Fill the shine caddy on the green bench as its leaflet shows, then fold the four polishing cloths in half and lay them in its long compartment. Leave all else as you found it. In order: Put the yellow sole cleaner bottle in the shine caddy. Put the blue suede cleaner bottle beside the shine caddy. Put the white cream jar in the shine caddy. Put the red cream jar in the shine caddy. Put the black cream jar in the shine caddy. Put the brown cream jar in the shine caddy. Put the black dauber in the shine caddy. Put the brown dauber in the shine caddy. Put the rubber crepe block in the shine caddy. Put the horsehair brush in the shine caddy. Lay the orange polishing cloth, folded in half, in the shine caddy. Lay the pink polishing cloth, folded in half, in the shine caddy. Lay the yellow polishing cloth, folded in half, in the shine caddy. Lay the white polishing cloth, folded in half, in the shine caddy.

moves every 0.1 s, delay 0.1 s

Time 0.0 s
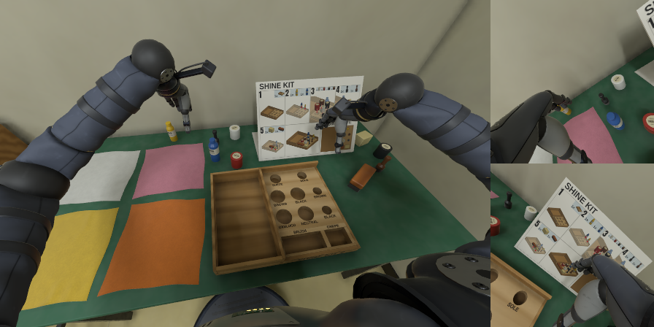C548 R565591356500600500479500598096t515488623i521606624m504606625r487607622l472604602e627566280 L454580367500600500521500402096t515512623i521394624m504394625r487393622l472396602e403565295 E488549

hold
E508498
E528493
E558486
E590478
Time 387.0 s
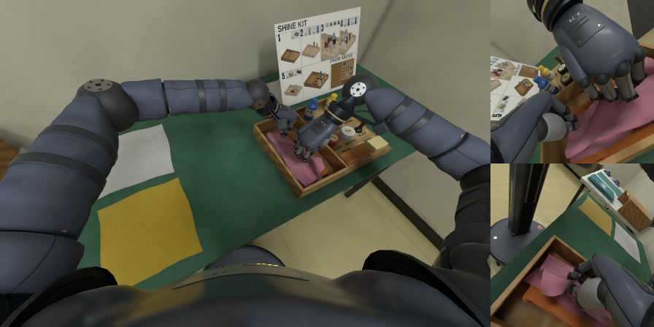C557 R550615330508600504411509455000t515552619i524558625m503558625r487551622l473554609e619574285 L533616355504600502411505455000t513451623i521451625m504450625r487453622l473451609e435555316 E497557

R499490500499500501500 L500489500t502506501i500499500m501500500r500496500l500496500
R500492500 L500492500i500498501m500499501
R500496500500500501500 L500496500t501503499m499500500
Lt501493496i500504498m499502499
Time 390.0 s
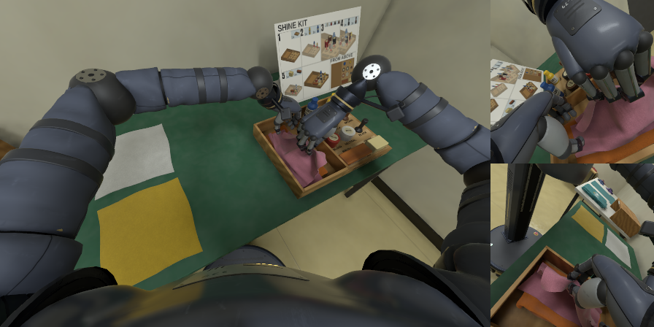C557 R549605329503600502411504455000t515552619i524558625m503558625r487551622l473554609e619572286 L534610355504600502411505455038t515480624i521427625m504426625r488427621l473424609e436551317 E497557

L508506498
L510507497
L509507497
L506508498
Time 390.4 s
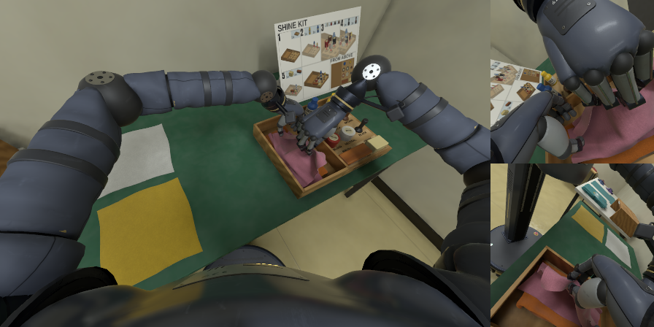C557 R549605329503600501411504455000t515552619i524558625m503558625r487551622l473554609e619572286 L537612354504600502411505455038t515480624i521427625m504426625r488427621l473424609e438552317 E497557

L504509499
L502509500
L501509500
L500509500
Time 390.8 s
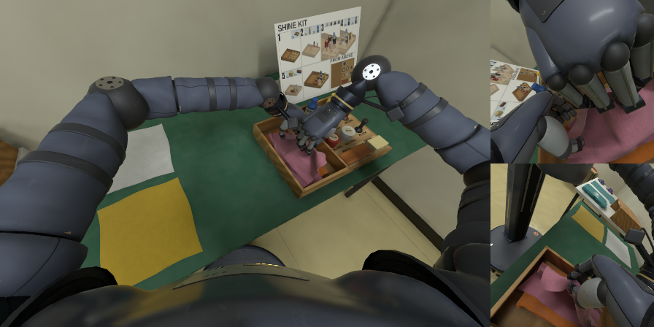C557 R549605329503600501411504455000t515552619i524558625m503558625r487551622l473554609e619572286 L538616354504600502411505455038t515480624i521427625m504426625r488427621l473424609e440554317 E497557

L500510500
L500510500
L500510500
L500506500
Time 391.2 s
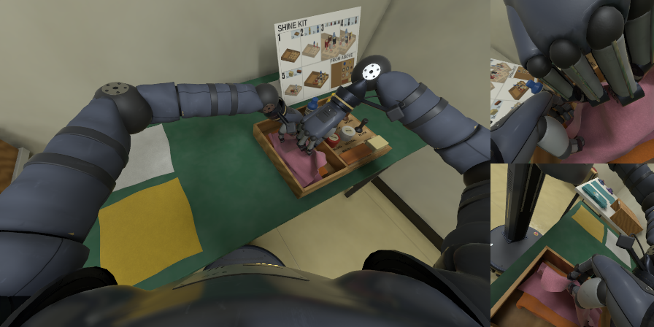C557 R549605329503600501411504455000t515552619i524558625m503558625r487551622l473554609e619572286 L539621354504600502411505455038t515480624i521427625m504426625r488427621l473424609e441558316 E497557

hold
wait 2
Lt500496500i500504500m500504500r500504500l500504500
Lt500495500i500505500m500505500
Li500505500m500505500r500505500l500504500
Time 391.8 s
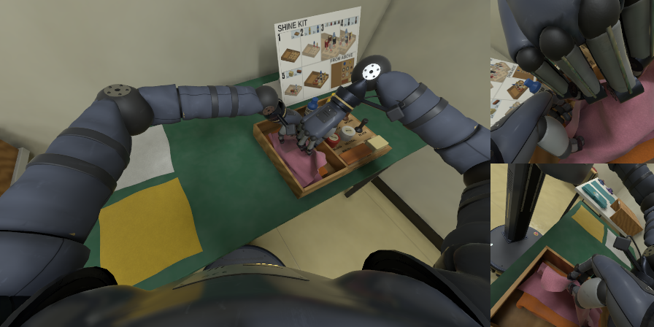C557 R549605329503600501411504455000t515552619i524558625m503558625r487551622l473554609e619572286 L539622354504600502411505455034t515478624i521429625m504428625r488429621l472426609e441558316 E497557

Lt500496500i500505500m500505500r500505500l500505500
Lt500497500i500505500m500505500r500505500l500505500
Lt500497500i500505500m500505500r500505500l500505500
Lt500496500i500505500m500505500r500505500l500505500
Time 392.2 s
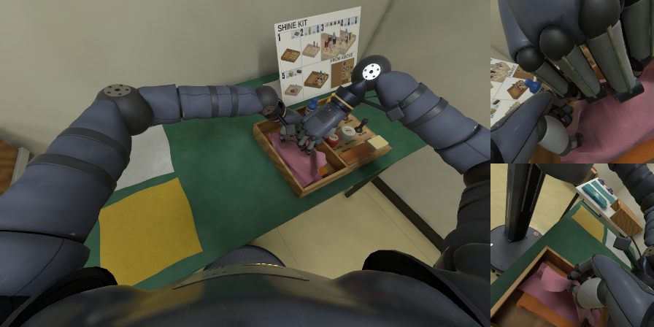C557 R549605329503600501411504455000t515552619i524558625m503558625r487551622l473554609e619572286 L539622354504600502411505455022t515473624i521436625m504436625r488436621l472433609e441558316 E497557

Lt500496500i500505500m500505500r500505500l500506500
Lt500496500i500505500m500505500r500505500l500506500
Lt500496500i500505500m500505500r500505500l500506500
Lt500496500i500505500m500505500r500505500l500506500
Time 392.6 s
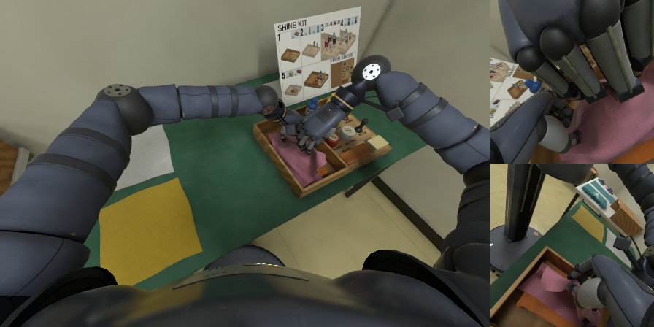C557 R549605329503600501411504455000t515552619i524558625m503558625r487551622l473554609e619572286 L539621354504600502411505455013t515469624i521442626m504441625r488441622l472439609e441558316 E497557

Lt500496500i500506500m500506500r500505500l500506500
Lt500496500i500506500m500506500r500505500l501506500
Lt500496500i500506499m500506499r500505500l501506500
Lt499495500i500506498m500506499r500505500l500505500
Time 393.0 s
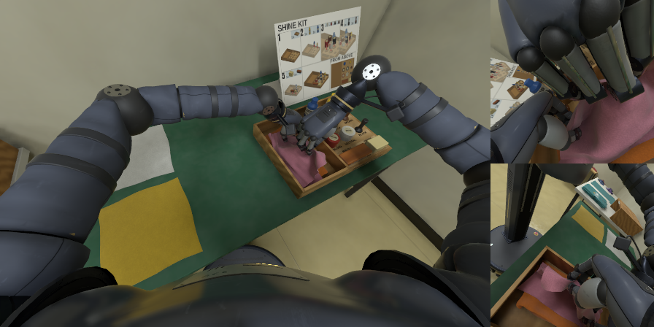C557 R549605329503600501411504455000t515552619i524558625m503558625r487551622l473554609e619572286 L539622354504600502411505455001t516464624i521448626m504448626r488447622l472447610e441558316 E497557

Lt499495500m500505500r500505500
Lt500493500
Lt501488496i499505498m501504498
Lt503471487i498515494m502509495
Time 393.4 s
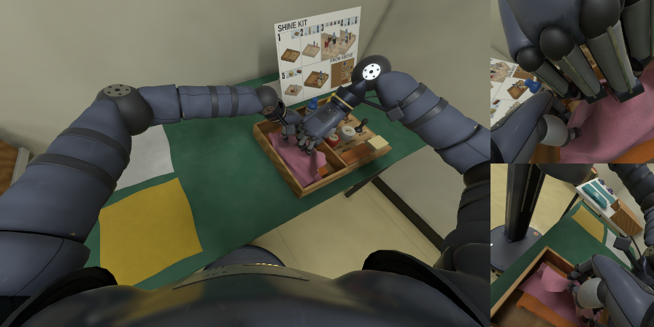C557 R549605329503600501411504455000t515552619i524558625m503558625r487551622l473554609e619572286 L539622354504600502411505455000t515464626i521450625m503450627r488453622l472451610e441558316 E497557

Lt506457475i497524488m502514491
Lt506455472i496527486m501514492
hold
hold
Lt506457473
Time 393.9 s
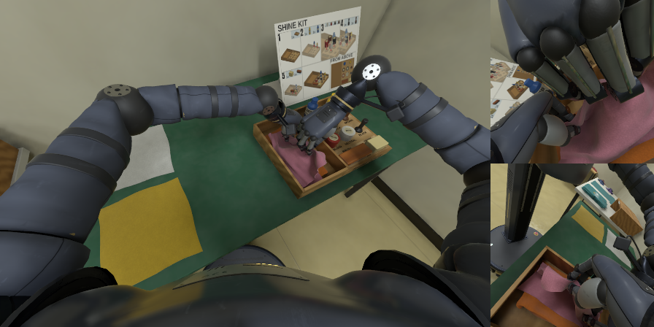C557 R549605329503600501411504455000t515552619i524558625m503558625r487551622l473554609e619572286 L539621354504600502411505455000t516459624i522449626m504454625r488453622l472451610e441558316 E497557

L499498501i496528485e499495500
R500499499500500501500 L498494502
R499499499 L497490503
R499499499 L497488503
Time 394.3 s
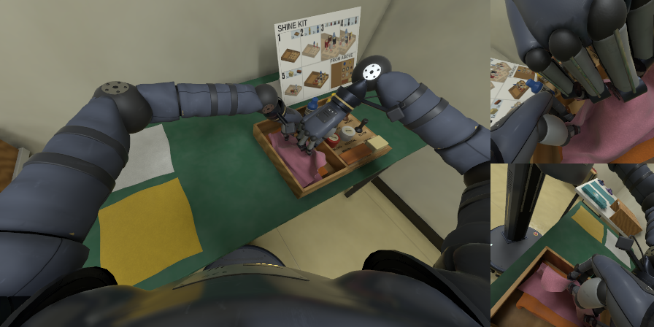C557 R549605329503600501411503455000t515552619i524558625m503558625r487551622l473554609e619572286 L538620355504600502411505455000t516459624i522449626m504454625r488453622l472451610e441557316 E497557

R499498500499500501500 L497488503
R499497500 L497488503
R499497500499500501500 L497487503
R499497499 L496486503t506457473
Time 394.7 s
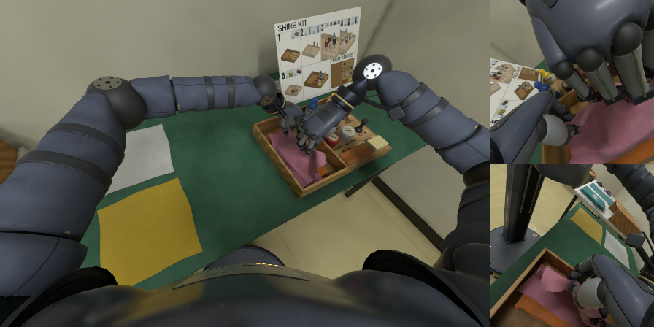C557 R548604329501600500411501455000t515552619i524558625m503558625r487551622l473554609e619572286 L537614356504600502411505455000t516459624i522449626m504454625r488453622l472451610e439554317 E497557

R499497499500500502500 L495486503
R498496499 L496485503
R499495499499500501500 L496484502
R499494499499500501500 L496483501500500501500
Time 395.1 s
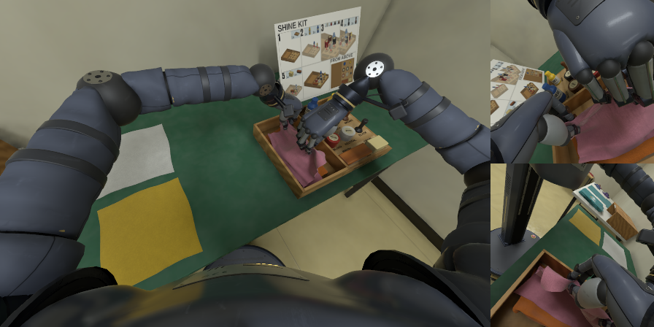C557 R548603329500600500411500455000t515552619i524558625m503558625r487551622l473554609e619572286 L535609357505600502411505455000t516459624i522449626m504454625r488453622l472451610e438552317 E497557

R499494500499501502500 L495482502e498487500
R499493499 L495481502
R499494499499500501500 L496485501500500501500
L498493500
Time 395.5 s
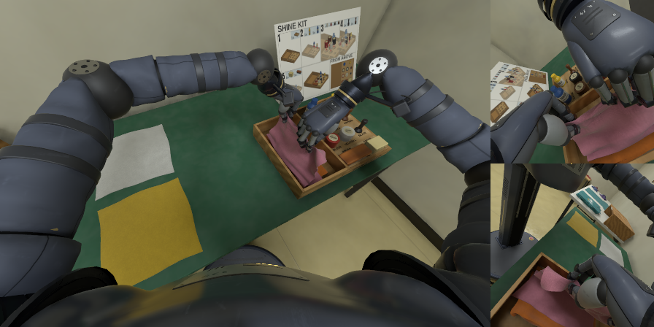C557 R547600328497600499410497456000t515552619i524558625m503558625r487551622l473554609e619572287 L533601358503600502411504455000t516459624i522449626m504454625r488453622l472451610e436547317 E497557

hold
hold
hold
hold
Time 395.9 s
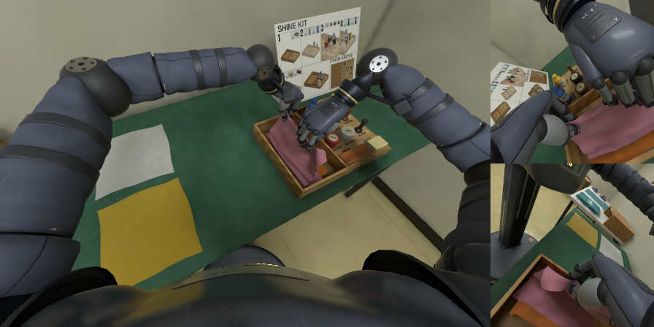C557 R547600328497600498411497455000t515552619i524558625m503558625r487551622l473554609e619572287 L533600358503600502411503455000t516459624i522449626m504454625r488453622l472451610e436546317 E497557

hold
R500490500 L499490500
R500480500500500501500 L499479500
R499474499500500502500 L499474500
R499474499499500502500 L498474499
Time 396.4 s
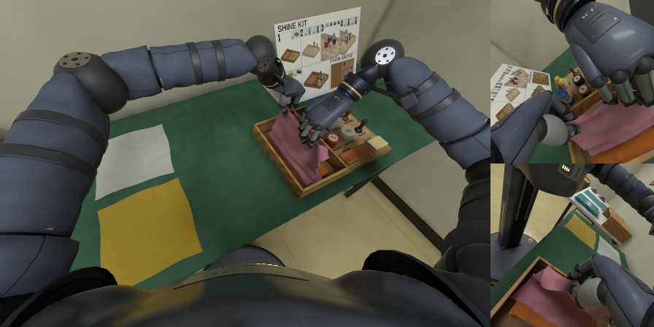C557 R547593328496600498411495455000t515552619i524558625m503558625r487551622l473554609e618570288 L533594358503600502411503455000t516459624i522449626m504454625r488453622l472451610e436543316 E497557

R499474500e499489506 L498474500
R498474499499500501500 L498474500e499485498
R498472499499500502500 L498472499e500483498
R498470499499500502500 L498469499e499483497
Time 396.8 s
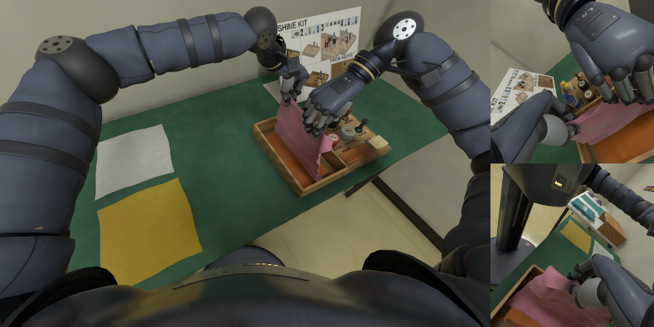C557 R547583328494600497411493455000t515552619i524558625m503558625r487551622l473554609e618566289 L532584358503600502411503455000t516459624i522449626m504454625r488453622l472451610e435539316 E497557

R498467498498500502500 L498467498e499486497
R497466498 L497466498500500499500e499485497
R496467499499500502500 L496467498e497485496
R495471498499500502500 L495470498500500499500e497486496
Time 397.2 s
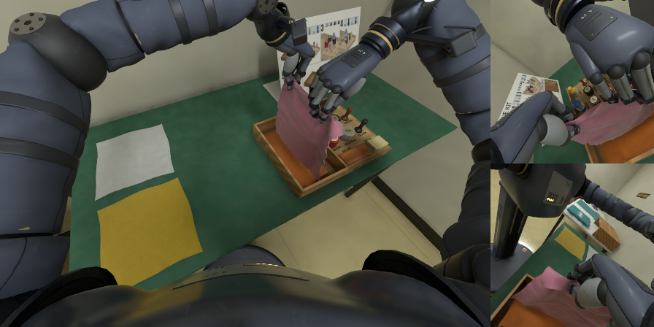C557 R545567327491599495411490455000t515552619i524558625m503558625r487551622l473554609e615560294 L531568357504600502411504455000t516459624i522449626m504454625r488453622l472451610e434530314 E497557

R495477497 L495477497
R494484497 L493483497
R489491495 L488491494
R483496491 L482495491
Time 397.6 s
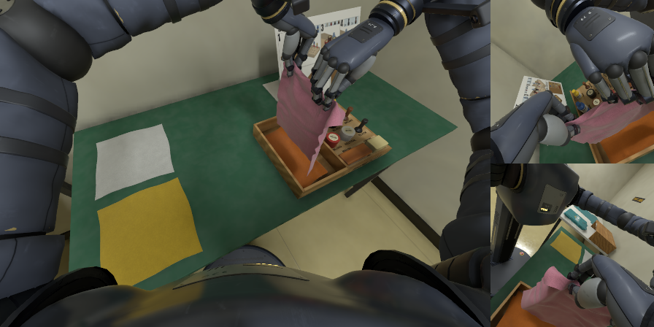C557 R542560326490599495411488456000t515552619i524558625m503558625r487551622l473554609e613558297 L527560356504600502411505455000t516459624i522449626m504454625r488453622l472451610e431527313 E497557

R473497487500500501500 L474498487
R466498483 L467498483
R461498481 L461498481e459499488
R459498479 L459499480e457499485
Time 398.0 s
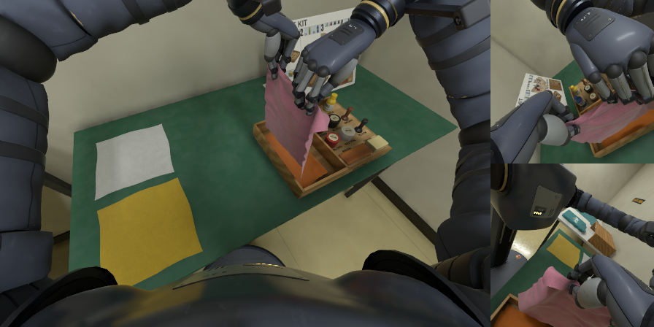C557 R529559319489599495411488456000t515552619i524558625m503558625r487551622l473554609e609558301 L514559349504600502411505455000t516459624i522449626m504454625r488453622l472451610e417527309 E497557

R460499479 L459499479e459501483
R462500480 L461500480e462503482
R464500482 L465500482e466504482
R466501483500500500500 L467501483e469505482
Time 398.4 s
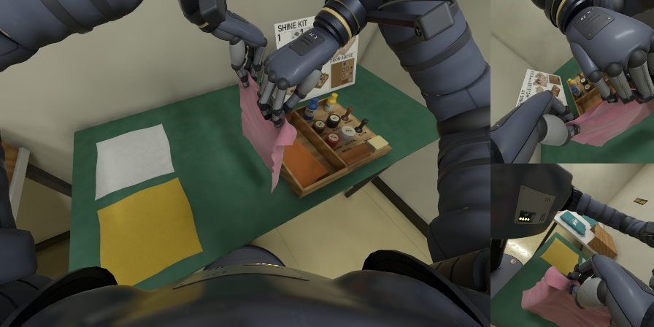C557 R512559311489599495411488456000t515552619i524558625m503558625r487551622l473554609e600556308 L497559341505600502411505455000t516459624i522449626m504454625r488453622l472451610e400528302 E497557

R468503483 L468502484e470506481
R468504484 L468504484e471507480
R468505484500500500500 L468505484e472509479
R468506484500500499500 L468506484e473509477
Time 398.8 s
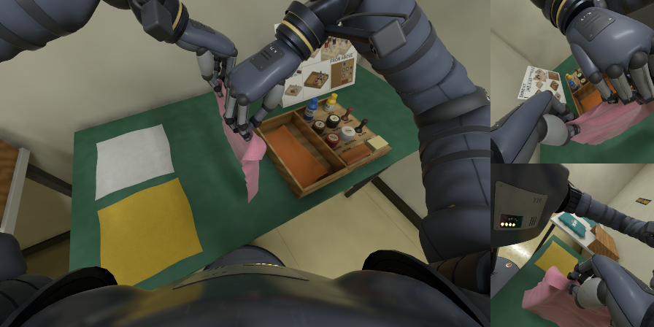C557 R498561304490599495411489455000t515552619i524558625m503558625r487551622l473554609e590555314 L483561334505600502411505455000t516459624i522449626m504454625r488453622l472451610e387531293 E497557

R468507483501500499500 L468508484e475509476
R468508483501500499500 L468508484e475510474
R468509484501500499500 L468509484e477510473
R468510484501501499500 L468510484499501501500
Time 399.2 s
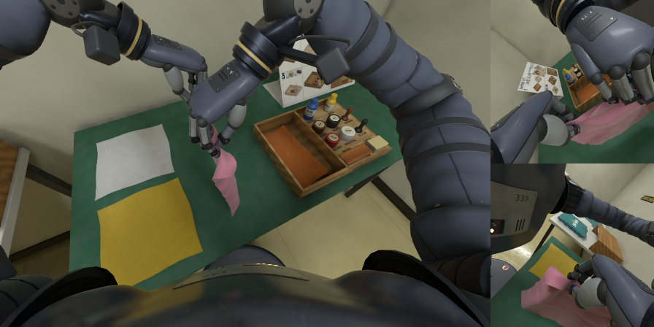C557 R484564297492600496411491455000t515552619i524558625m503558625r487551622l473554609e578553318 L469564327504600502411505455000t516459624i522449626m504454625r488453622l472451610e376535282 E497557

R469511484501501499500 L469511484
R469512484501500499500 L469512485
R469513485501500499500 L470513484500500501500
R471513485501500499500e472494504 L472513485
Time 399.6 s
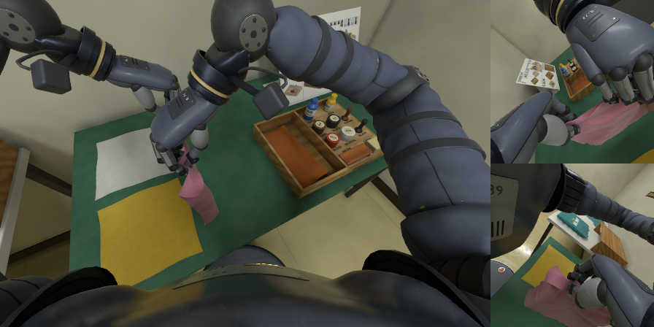C557 R471569291495600497411494456000t515552619i524558625m503558625r487551622l473554609e565552321 L456570320503600502411504455000t516459624i522449626m504454625r488453622l472451610e367541268 E497557

R482508490e483494502 L482508491
R495502497500500500500e495498500
Re500502500
hold
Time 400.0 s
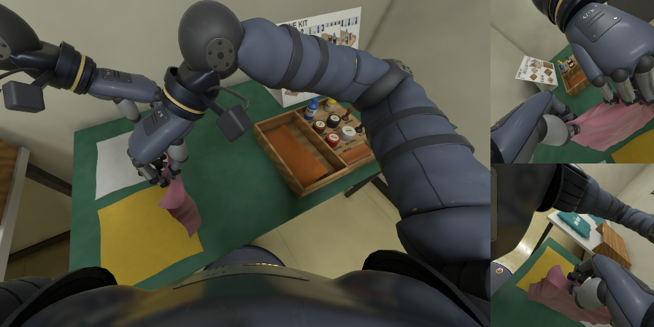C557 R466571288496600498411495455000t515552619i524558625m503558625r487551622l473554609e561550322 L451571318503600502410504456000t516459624i522449626m504454625r488453622l472451610e365543263 E497557

hold
hold
R499499499
R499499500 L500499500
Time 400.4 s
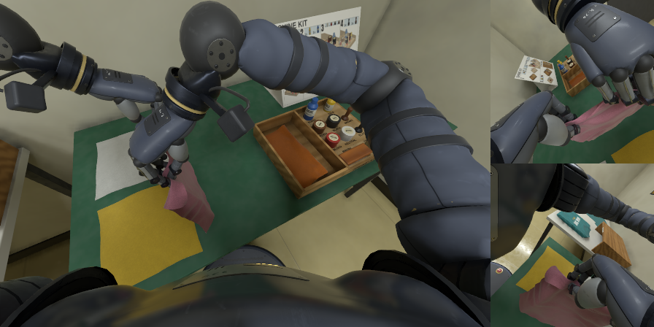C557 R466571288495600498411495455000t515552619i524558625m503558625r487551622l473554609e561551322 L451571318503600501410503456000t516459624i522449626m504454625r488453622l472451610e365542263 E497557

hold
L499500500
hold
hold
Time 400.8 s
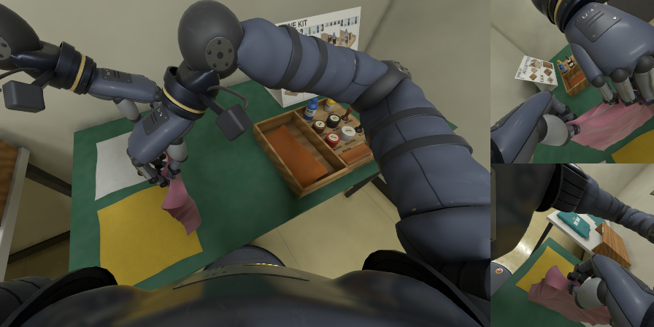C557 R466571288495600498411495455000t515552619i524558625m503558625r487551622l473554609e560550322 L451571318503600501410503456000t516459624i522449626m504454625r488453622l472451610e365543263 E497557

hold
hold
hold
hold
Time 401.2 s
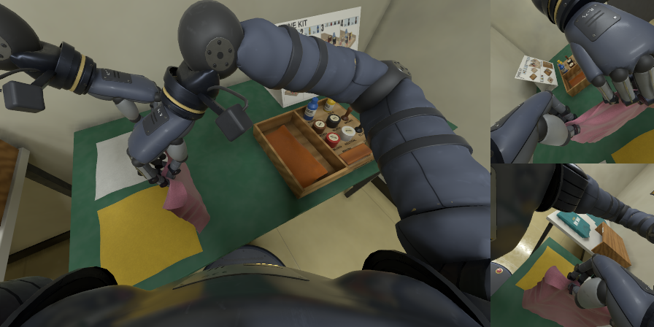C557 R466571288495600498411495455000t515552619i524558625m503558625r487551622l473554609e560550322 L451571318503600501410503456000t516459624i522449626m504454625r488453622l472451610e365543263 E497557

hold
hold
hold
hold
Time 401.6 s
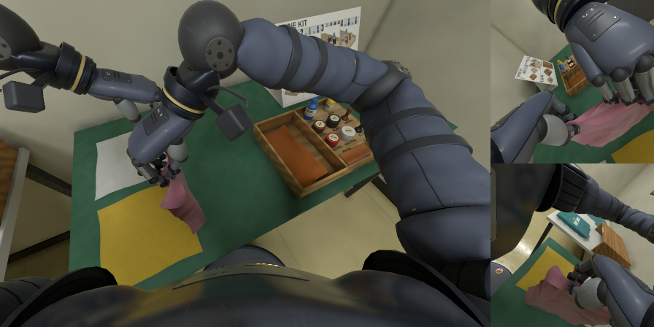C557 R466571288495600498411495455000t515552619i524558625m503558625r487551622l473554609e560550322 L451571318503600501410503456000t516459624i522449626m504454625r488453622l472451610e365543263 E497557

hold
hold
hold
hold
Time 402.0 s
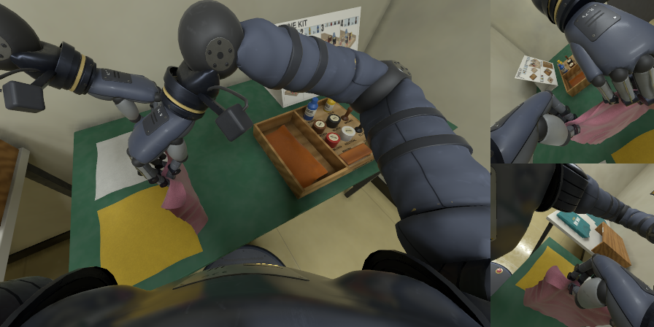C557 R466571288495600498411495455000t515552619i524558625m503558625r487551622l473554609e560550322 L451571318503600501410503456000t516459624i522449626m504454625r488453622l472451610e365543263 E497557

hold
hold
hold
hold
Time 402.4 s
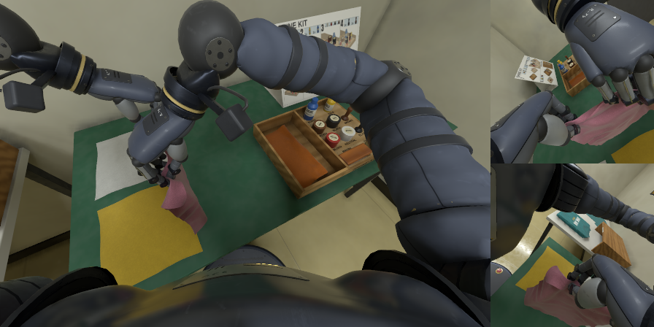C557 R466571288495600498411495455000t515552619i524558625m503558625r487551622l473554609e560550322 L451571318503600501410503456000t516459624i522449626m504454625r488453622l472451610e365543263 E497557

hold
hold
hold
hold
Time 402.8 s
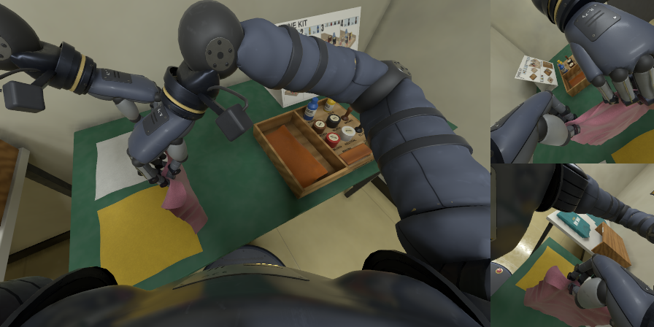C557 R466571288495600498411495455000t515552619i524558625m503558625r487551622l473554609e560550322 L451571318503600501410503456000t516459624i522449626m504454625r488453622l472451610e365543263 E497557

hold
hold
hold
hold
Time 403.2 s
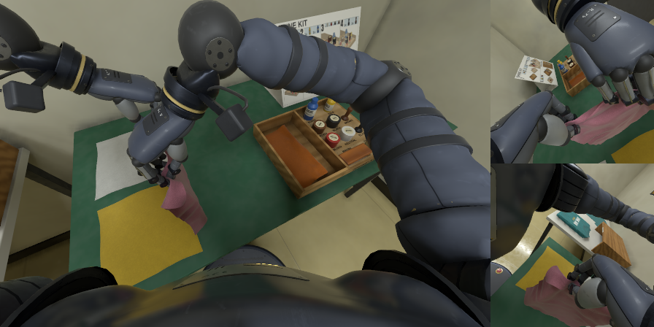C557 R466571288495600498411495455000t515552619i524558625m503558625r487551622l473554609e560550322 L451571318503600501410503456000t516459624i522449626m504454625r488453622l472451610e365543263 E497557

hold
hold
hold
hold
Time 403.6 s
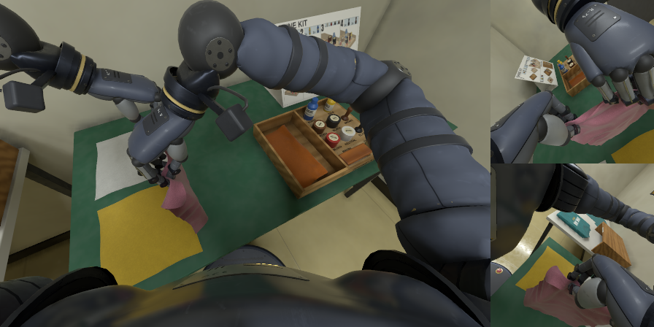C557 R466571288495600498411495455000t515552619i524558625m503558625r487551622l473554609e560550322 L451571318503600501410503456000t516459624i522449626m504454625r488453622l472451610e365543263 E497557

hold
hold
hold
hold
